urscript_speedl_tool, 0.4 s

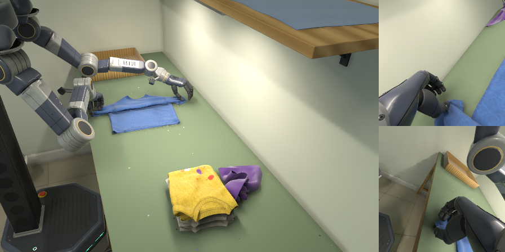R -454 760 1244, -1 100 7, -9 -7 99, 26, tips 15 26 124, 21 67 125, 4 68 125, -13 67 121, -27 70 109. L -8 759 1386, 41 91 -9, -88 42 20, 24, tips 15 -27 124, 21 -66 126, 4 -67 126, -13 -67 122, -28 -69 109. Base. Camera 1563, 1 56 83, 100 -1 0

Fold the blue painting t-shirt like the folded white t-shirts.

speedl(in_tool([-0.002, 0.002, -0.002, 0.00, 0.00, 0.00]), a=5) # right
rq_move(185) # right
set_thumb([0.000, 0.000, 0.000]) # right
set_index([0.000, 0.000, 0.000]) # right
set_middle([0.000, 0.000, 0.000]) # right
set_ring([0.000, 0.000, 0.000]) # right
set_little([0.000, 0.000, 0.000]) # right
speedl(in_tool([0.000, 0.000, 0.000, 0.00, 0.00, 0.00]), a=5) # left
rq_move(190) # left
set_thumb([0.000, 0.000, 0.000]) # left
set_index([0.000, 0.000, 0.000]) # left
set_middle([0.000, 0.000, 0.000]) # left
set_ring([0.000, 0.000, 0.000]) # left
set_little([0.000, 0.000, 0.000]) # left
set_base([0.000, 0.000, 0.000])
